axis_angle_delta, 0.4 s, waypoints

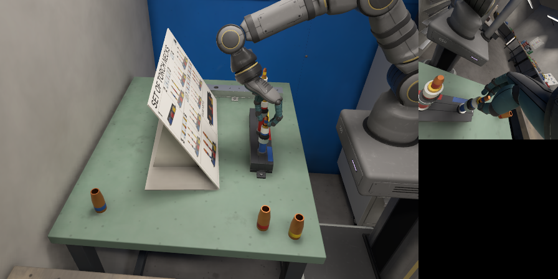R 423 90 151, 0 0 -100, -86 50 0, 16, tips 12 25 105, 20 54 105, 6 54 105. Base. Camera 506 747 627, 7 -76 -64, -100 -9 0

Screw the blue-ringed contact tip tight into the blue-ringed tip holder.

position: -0.1 0.0 0.0; rotation: -0.40 0.02 0.91 0.4; gripper: 0.5; thumb: 0.0 0.6 0.0; index: 0.0 -0.5 0.0; middle: 0.0 -0.5 0.0
base: 0.0 0.0 0.0
